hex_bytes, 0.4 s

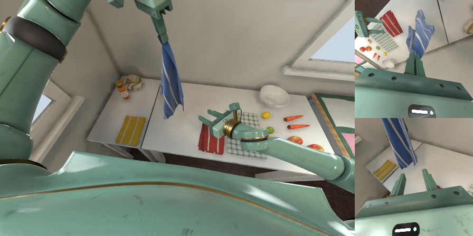R 125 448 273, -52 48 70, 80 -1 60, 44. L -44 195 407, 23 97 10, -60 6 80, 2. Base. Head 8 60. Camera 746, 0 87 50, 100 0 0

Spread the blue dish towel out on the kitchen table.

80080080080080080098C800800800800800800FFF800800800800800
